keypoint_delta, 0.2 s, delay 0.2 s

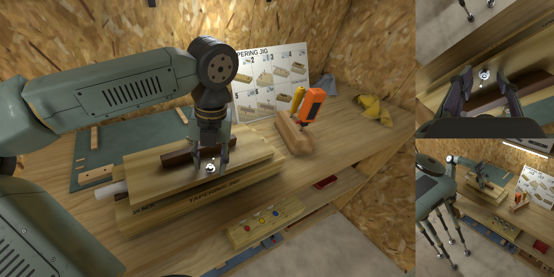R 6 343 301, 0 100 0, -99 0 11, 50. Base. Camera 476, 0 66 75, 100 0 0

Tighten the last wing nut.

R499500499480500558521500443 B500500500
